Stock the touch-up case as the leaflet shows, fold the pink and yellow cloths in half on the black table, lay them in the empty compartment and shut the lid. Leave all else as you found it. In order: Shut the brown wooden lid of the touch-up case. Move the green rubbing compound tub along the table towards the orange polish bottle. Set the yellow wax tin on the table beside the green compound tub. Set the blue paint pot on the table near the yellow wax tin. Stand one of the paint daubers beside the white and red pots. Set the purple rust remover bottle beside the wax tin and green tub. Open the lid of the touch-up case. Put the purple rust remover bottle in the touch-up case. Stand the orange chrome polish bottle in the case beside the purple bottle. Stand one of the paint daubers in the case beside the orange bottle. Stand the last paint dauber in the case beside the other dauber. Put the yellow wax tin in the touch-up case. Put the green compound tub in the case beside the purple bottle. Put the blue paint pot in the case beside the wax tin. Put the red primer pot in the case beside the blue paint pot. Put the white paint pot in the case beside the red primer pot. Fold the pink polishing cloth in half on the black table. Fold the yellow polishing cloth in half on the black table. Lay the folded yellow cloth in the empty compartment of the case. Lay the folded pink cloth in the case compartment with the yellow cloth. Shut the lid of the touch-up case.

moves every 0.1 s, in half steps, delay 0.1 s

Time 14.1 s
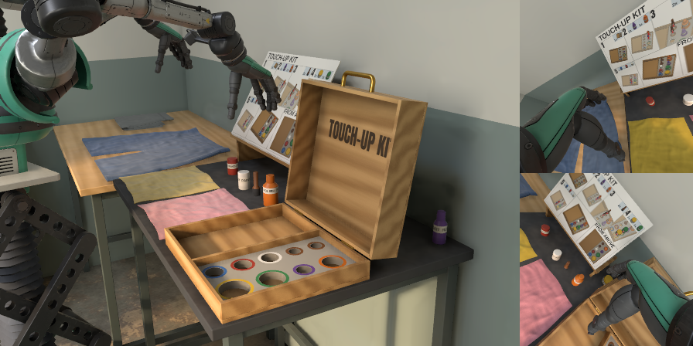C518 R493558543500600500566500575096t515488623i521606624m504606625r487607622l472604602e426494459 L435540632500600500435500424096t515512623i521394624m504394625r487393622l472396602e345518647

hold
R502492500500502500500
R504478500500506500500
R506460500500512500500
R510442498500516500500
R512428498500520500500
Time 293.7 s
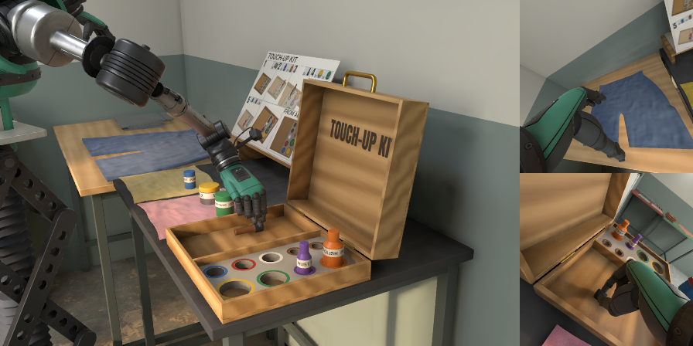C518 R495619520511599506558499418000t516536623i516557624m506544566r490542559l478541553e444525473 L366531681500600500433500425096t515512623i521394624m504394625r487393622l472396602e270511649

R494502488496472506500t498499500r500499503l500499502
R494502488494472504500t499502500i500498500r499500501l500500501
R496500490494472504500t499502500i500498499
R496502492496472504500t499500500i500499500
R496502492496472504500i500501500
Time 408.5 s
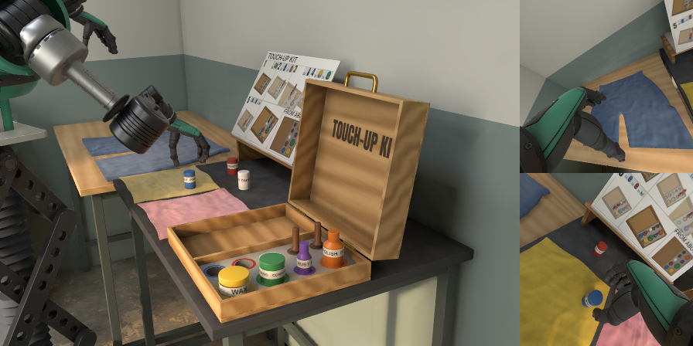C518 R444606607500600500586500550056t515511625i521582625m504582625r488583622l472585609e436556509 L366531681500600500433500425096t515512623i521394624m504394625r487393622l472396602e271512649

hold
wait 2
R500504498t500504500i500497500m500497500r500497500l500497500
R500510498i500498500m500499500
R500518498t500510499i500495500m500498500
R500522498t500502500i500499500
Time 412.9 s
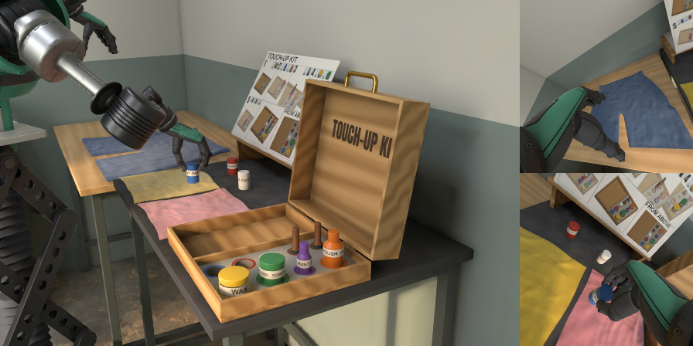C518 R450603581500600501593499537027t515526624i521569626m504568625r488563622l472565609e439547487 L366531681500600500433500425096t515512623i521394624m504394625r487393622l472396602e271512649

R520496429500514500500e510446448
R520496429500514500500e511438452
R520496429498514500500
R520494429498514500500t501514497m501495498
R520494429500514500500
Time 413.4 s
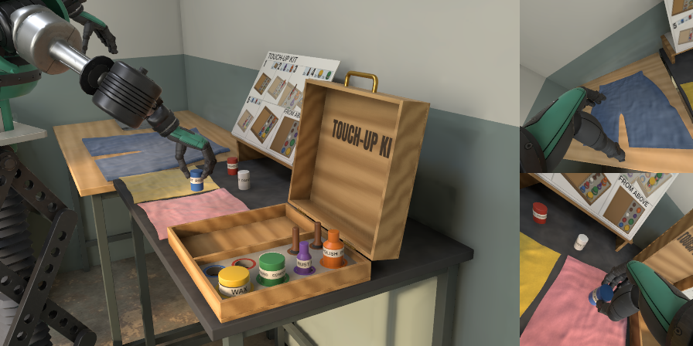C518 R455602563500600501597499524027t515526624i521569626m504568625r488563622l472565609e441533473 L366531681500600500433500425096t515512623i521394624m504394625r487393622l472396602e271512649

R520494431500514500500
R520496431500514502500
R518496429500516502500
R518496429500516500500
R516496428498520500500
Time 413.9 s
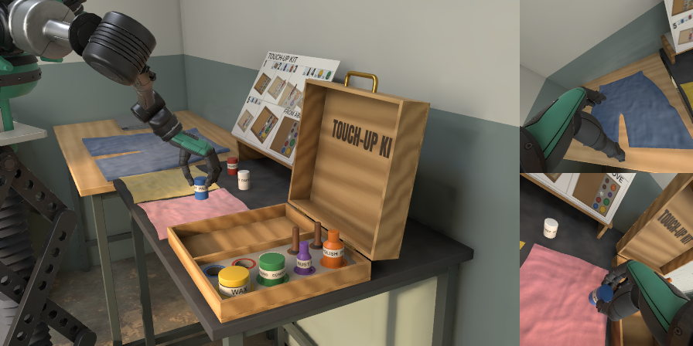C518 R461601544500600501599500511027t515526624i521568626m504568625r488563622l472565609e443512466 L366531681500600500433500425096t515512623i521394624m504394625r487393622l472396602e271512649

R516498426498524500500
R514498426500526500500
R514500426500526500500
R514500428500526500500
R514500426500528500500
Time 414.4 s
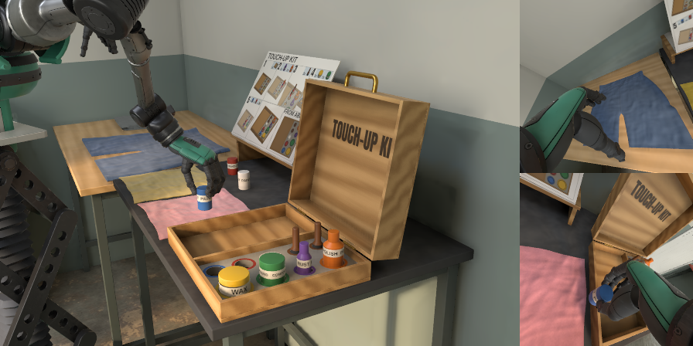C518 R464601525500600501600500491027t515526624i521568626m504568625r488563622l472565609e442494465 L366531681500600500433500425096t515512623i521394624m504394625r487393622l472396602e271512649

R512498426500528502500
R512498426498526502500
R514498426498526500500
R514500426500526500500
R514500426500528500500
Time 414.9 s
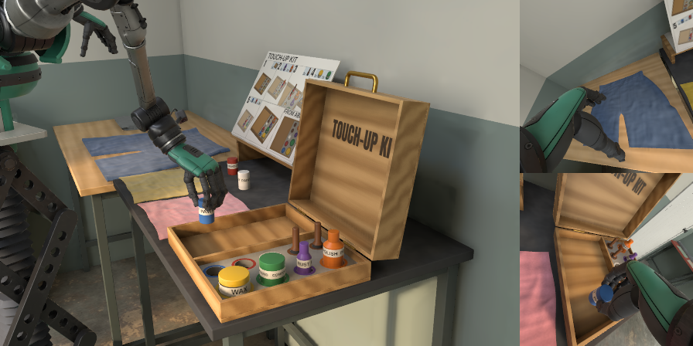C518 R468601506500600500594500467027t515526624i521568626m504568625r488563622l472565609e439483466 L366531681500600500433500425096t515512623i521394624m504394625r487393622l472396602e271512649

R514500426498528500500
R514500426498526500500
R512502428500522500500
R514502426500522500500
R514502426500522500500
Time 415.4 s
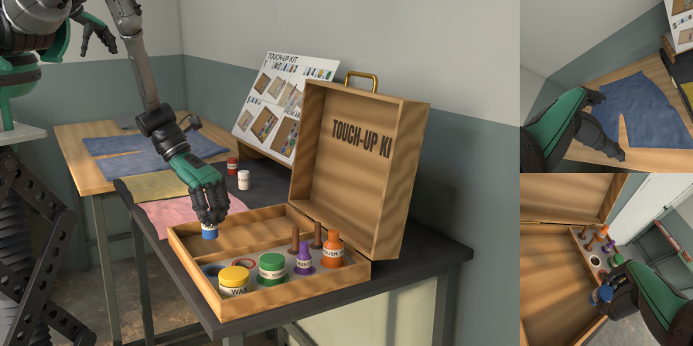C518 R471601487500600500584500446027t515526624i521568626m504568625r488563622l472565609e437477466 L366531681500600500433500425096t515512623i521394624m504394625r487393622l472396602e271512649

R516504424500522500500
R514510426500520500500
R510516446498516500500
R505520470498510502500
R502522490
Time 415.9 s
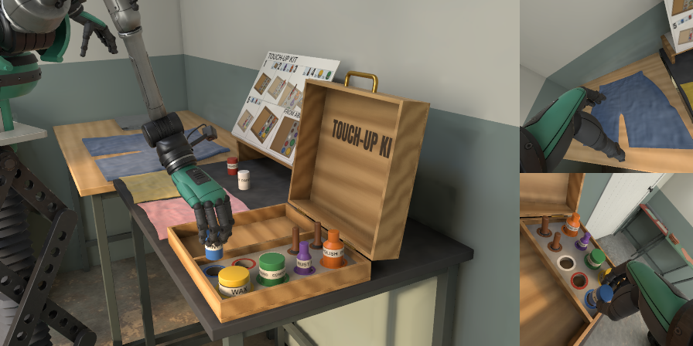C518 R475603469500600500573500432027t515526624i521568626m504568625r488563622l472565609e436476465 L366531681500600500433500425096t515512623i521394624m504394625r487393622l472396602e271512649

R500520498500502500500
hold
hold
hold
hold
R500500502
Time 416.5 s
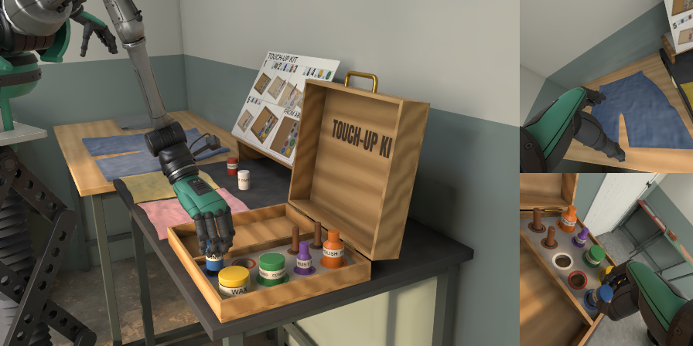C518 R475607468499600500571501430027t515526624i521568626m504568625r488563622l472565609e437480465 L366531681500600500433500425096t515512623i521394624m504394625r487393622l472396602e271512649

R498504502496500498500
R496506504494500498500
R496508504496500498500
R498508502
R500510500
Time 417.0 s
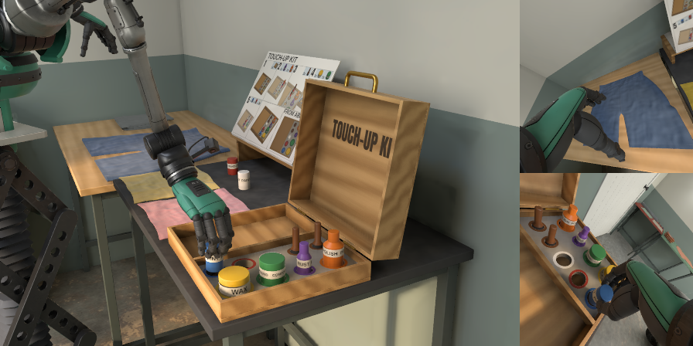C518 R475609469501600498571498430027t515526624i521568626m504568625r488563622l472565609e438482464 L366531681500600500433500425096t515512623i521394624m504394625r487393622l472396602e271512649

R500508498
R500508498
R500508500
R500508500
R500508500
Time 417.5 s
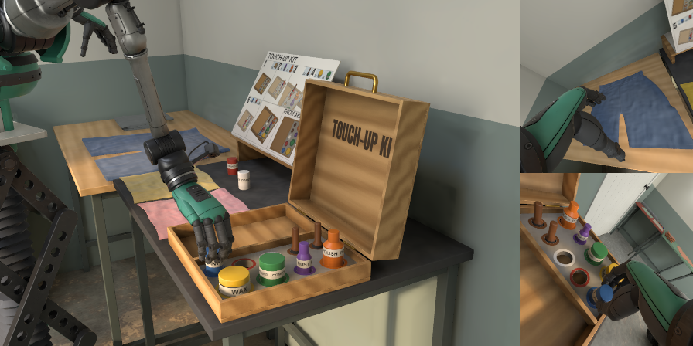C518 R475611468501600498571498430027t515526624i521568626m504568625r488563622l472565609e438484464 L366531681500600500433500425096t515512623i521394624m504394625r487393622l472396602e271512649

R500508500
R500508500
R500508500
R500508500
R500508500
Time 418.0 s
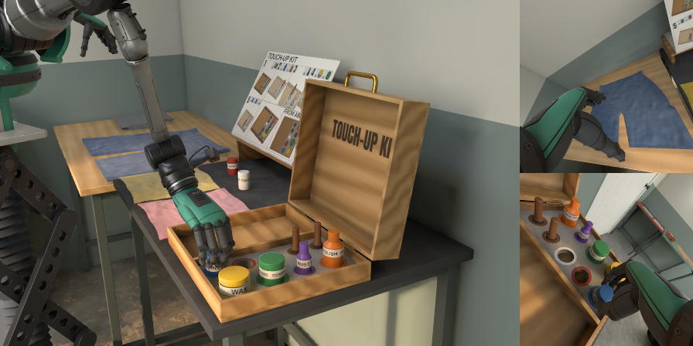C518 R475614468501600498571498430027t515526624i521568626m504568625r488563622l472565609e439487464 L366531681500600500433500425096t515512623i521394624m504394625r487393622l472396602e271512649

R500506500
R500498500
hold
hold
hold
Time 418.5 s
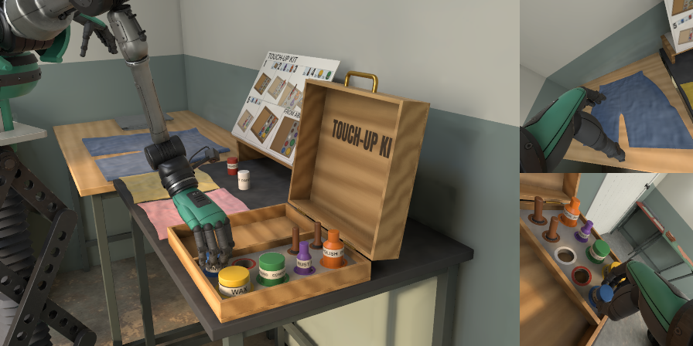C518 R475614468501600498571498430027t515526624i521568626m504568625r488563622l472565609e439487464 L366531681500600500433500425096t515512623i521394624m504394625r487393622l472396602e271512649

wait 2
Rt502511498i500492498m500497499
R500500500t500503500i500498500m500499500
Rt500499500i500501500m500501500r500501500l500501500
Rt500499500i500502500m500502500r500502500l500502500
Rt500498500i500502500m500502500r500503500l500503500
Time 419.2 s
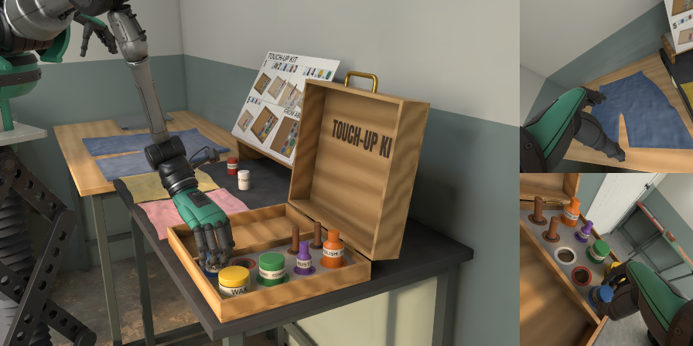C518 R475614468501600498571498430029t515524625i521569626m504568625r488563622l472565609e439487464 L366531681500600500433500425096t515512623i521394624m504394625r487393622l472396602e271512649

Rt500498500i500502500m500502500r500503500l500503500
Rt500494500i500506500m500506500r500508500l500508500
R500500500t500494500i500506500m500506500r500511500l500512500
hold
Rm500502500
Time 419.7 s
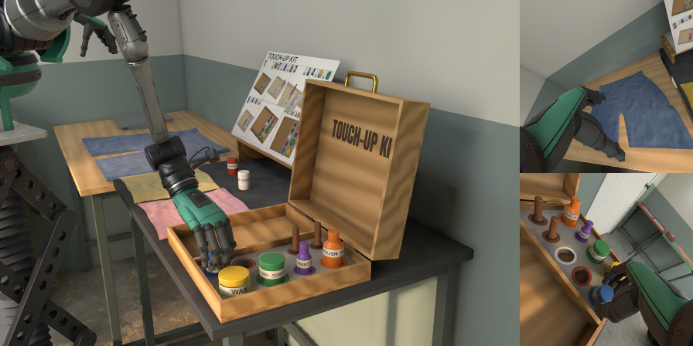C518 R475614468501600498571498430041t515519625i521576626m504575625r488573622l472575609e439487464 L366531681500600500433500425096t515512623i521394624m504394625r487393622l472396602e271512649

hold
hold
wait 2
R500486500
R500472500
R500458504
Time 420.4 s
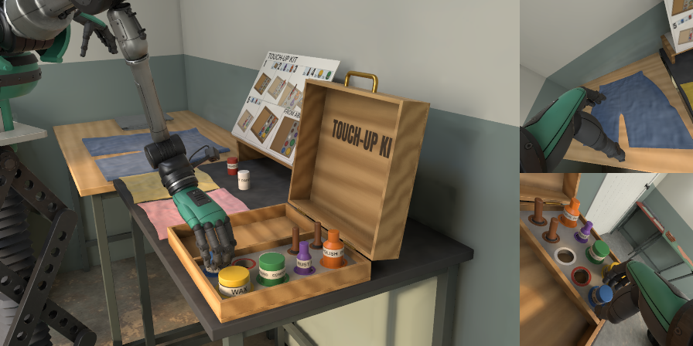C518 R475612468501600497571498430045t515517625i521577626m504577625r488577622l472580609e439486464 L366531681500600500433500425096t515512623i521394624m504394625r487393622l472396602e271512649

R498452512
R497454534500496500500
R498464556502494498500
R498476574506492498500
R498486582506492496500
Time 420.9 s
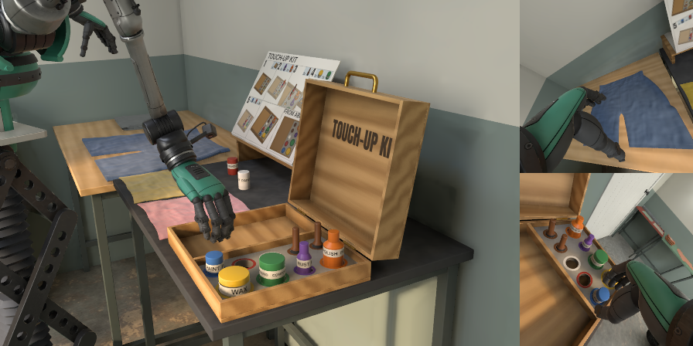C518 R474602477502600498573497432045t515517625i521577626m504577625r488577622l472580609e436478465 L366531681500600500433500425096t515512623i521394624m504394625r487393622l472396602e271512649

R498490584506490496500
R498490584506490498500
R498490584506492498500
R498490584506492498500
R495492586506490496500
